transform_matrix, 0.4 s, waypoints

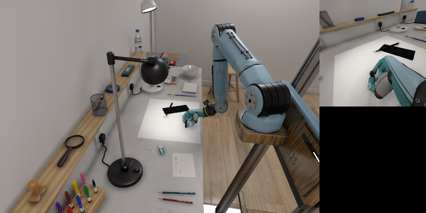R 493 -366 22, 50 48 -72, 70 -72 0, 2, tips 18 33 106, 18 57 108, 7 44 67, -9 40 60, -21 39 54. Camera 490 653 808, 13 -83 -55, -99 -16 0
matrix: 0.516 0.695 0.501 0.493 0.500 -0.719 0.483 -0.366 0.696 0.002 -0.718 0.022; gripper: 0.002; thumb: 0.018 0.033 0.106; index: 0.018 0.057 0.108; middle: 0.007 0.044 0.067; ring: -0.009 0.040 0.060; little: -0.021 0.039 0.054

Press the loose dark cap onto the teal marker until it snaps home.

matrix: 0.516 0.695 0.501 0.495 0.500 -0.719 0.483 -0.363 0.696 0.002 -0.718 0.043; gripper: 0.000; thumb: 0.018 0.037 0.104; index: 0.020 0.051 0.105; middle: 0.007 0.044 0.064; ring: -0.009 0.040 0.057; little: -0.021 0.040 0.052
